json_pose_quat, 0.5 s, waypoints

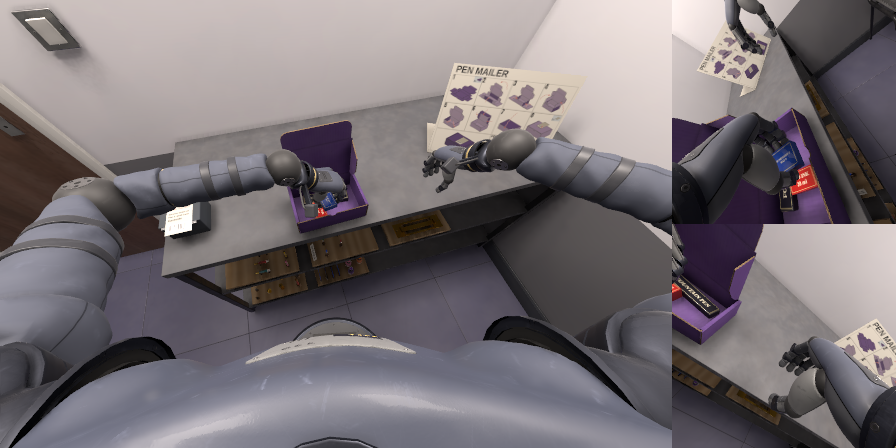R 520 -299 973, 0 0 -100, 97 26 0, 44, tips 15 17 124, 21 76 126, 4 77 126, -13 77 122, -27 79 110. L 500 -4 920, 13 6 -99, -37 93 1, 37, tips 15 -18 124, 21 -70 125, 4 -71 125, -13 -71 122, -27 -67 109. Base. Head -3 60. Camera 116 -3 1460, 49 -3 -87, -5 -100 0
{"right": {"position": [0.520, -0.299, 0.973], "rotation": [0.002, 0.608, 0.794, 0.000], "gripper": 0.044, "thumb": [0.015, 0.017, 0.124], "index": [0.021, 0.076, 0.126], "middle": [0.004, 0.077, 0.126], "ring": [-0.013, 0.077, 0.122], "little": [-0.027, 0.079, 0.110]}, "left": {"position": [0.500, -0.004, 0.920], "rotation": [0.068, -0.190, 0.979, 0.016], "gripper": 0.037, "thumb": [0.015, -0.018, 0.124], "index": [0.021, -0.070, 0.125], "middle": [0.004, -0.071, 0.125], "ring": [-0.013, -0.071, 0.122], "little": [-0.027, -0.067, 0.109]}, "base": [0.000, 0.000, 0.000], "head": [-0.052, 1.053]}

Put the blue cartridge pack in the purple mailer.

{"right": {"rotation": [0.002, 0.608, 0.794, 0.001], "gripper": 0.045, "ring": [-0.013, 0.076, 0.122]}, "left": {"position": [0.520, -0.052, 0.918], "rotation": [0.070, -0.127, 0.989, 0.011], "gripper": 0.022, "thumb": [0.014, -0.032, 0.122], "index": [0.021, -0.064, 0.124], "middle": [0.004, -0.066, 0.124], "ring": [-0.012, -0.068, 0.121], "little": [-0.027, -0.068, 0.109]}, "head": [-0.053, 1.052]}
